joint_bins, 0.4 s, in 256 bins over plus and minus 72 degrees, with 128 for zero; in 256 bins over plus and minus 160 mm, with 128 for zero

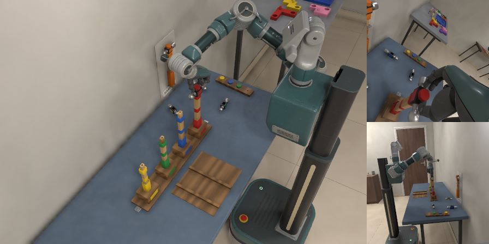R joints 120 -2 -110 85 -62 113 -7, 451 50 313, 0 -4 -100, -11 -99 4, 36, tips 15 21 124, 24 72 125, 6 72 125, -10 40 66, -21 39 59. Torso joints 616. Base. Camera -137 971 1304, 39 -54 -74, -83 -55 -4

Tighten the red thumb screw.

139 141 130 164 92 102 74 96 128 128 128 128 128 128 128 128 128 128 128 128 128 128 128 127 128 128 128
